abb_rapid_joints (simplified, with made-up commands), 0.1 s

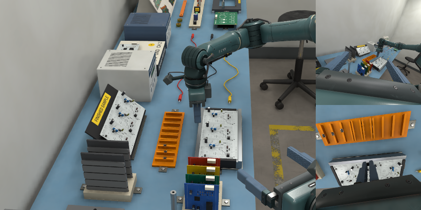R joints 65 39 -68 98 -107 98 51, 467 -180 80, -3 1 -100, 4 -100 -1, 7. L joints -3 33 52 124 -61 87 -37, 335 330 320, 55 -83 -7, -84 -55 0, 110. Torso joints 381. Base. Camera 467 989 881, 9 -84 -54, -100 -7 -5
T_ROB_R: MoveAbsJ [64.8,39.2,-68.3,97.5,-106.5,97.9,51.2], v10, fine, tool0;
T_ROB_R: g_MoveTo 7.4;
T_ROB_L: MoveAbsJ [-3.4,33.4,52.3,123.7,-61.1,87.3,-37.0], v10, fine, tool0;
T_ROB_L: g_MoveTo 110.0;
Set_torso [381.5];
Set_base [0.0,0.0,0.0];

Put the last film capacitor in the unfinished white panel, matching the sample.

T_ROB_R: MoveAbsJ [61.0,43.3,-65.3,104.9,-107.0,98.8,79.9], v300, fine, tool0;
T_ROB_R: g_MoveTo 0.4;
